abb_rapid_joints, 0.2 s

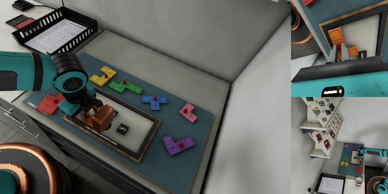R joints 18 -11 126 0 64 62, 490 -137 52, 0 0 -100, 98 18 0, 12. Camera 375 -462 614, 49 32 -81, 66 -74 11
MoveAbsJ [17.7,-10.6,126.2,0.0,64.4,61.9], vmax, fine, tool0;
g_MoveTo 12.5;

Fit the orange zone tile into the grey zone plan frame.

MoveAbsJ [17.6,-10.5,126.7,0.0,63.8,62.0], vmax, fine, tool0;
g_MoveTo 0.3;
